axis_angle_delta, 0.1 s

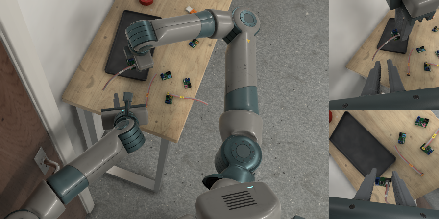R 469 -511 145, 15 -26 -95, -65 70 -29, 39. L 461 -353 167, 39 -67 -63, -87 -50 0, 17. Camera 193 192 1313, 10 -44 -89, -94 -34 7

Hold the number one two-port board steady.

right position: 1.8 1.9 0.7; rotation: -0.23 0.22 0.95 23.7; gripper: 2.9
left position: 0.0 0.0 0.0
